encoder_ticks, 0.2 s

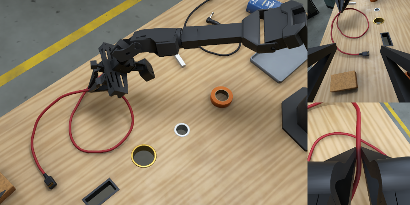R joints 46 34 73 19 38 147, 459 11 899, 25 56 -79, 92 -38 3, 6. L joints -7 -14 134 65 75 50, 331 325 988, 14 -87 -48, -98 -4 -22, 66. Camera -108 248 1798, 42 -32 -85, -59 -80 2
2577,2433,2874,2265,2485,3722,6,1963,1887,3568,2790,2903,2616,66

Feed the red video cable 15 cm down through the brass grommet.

2595,2371,2898,2254,2513,3711,0,1963,1887,3568,2790,2903,2616,66
